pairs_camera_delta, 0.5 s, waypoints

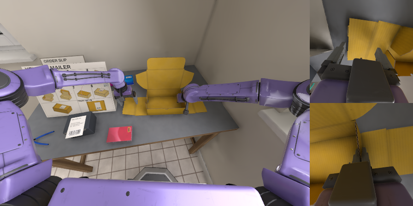R 176 -15 705, -3 15 99, 100 -5 4, 7. L -168 -3 669, 12 61 78, 99 -11 -6, 92. Base. Camera 566, 0 -62 -78

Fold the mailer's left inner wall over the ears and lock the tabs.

R: position x=+0 y=+4 z=+6 grip=-1 | L: position x=+12 y=+3 z=+8 rotation rx=+0.0 ry=+0.8 rz=-0.6 | base forward=+0 left=+0 turn_left=+0.0
